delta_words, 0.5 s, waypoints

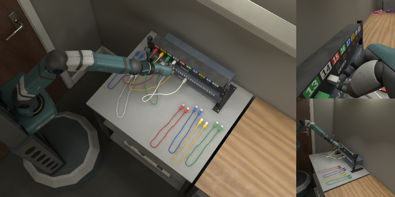R 99 1467 797, 41 66 63, 84 1 -55, 0, tips 14 39 124, 16 55 126, 7 44 69. Base. Camera 2480, -1 92 38, 100 1 0

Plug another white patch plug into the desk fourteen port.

R right 1 down 4 near 3 cw 1 open 10t501489501i499509499m500500504 B501500502
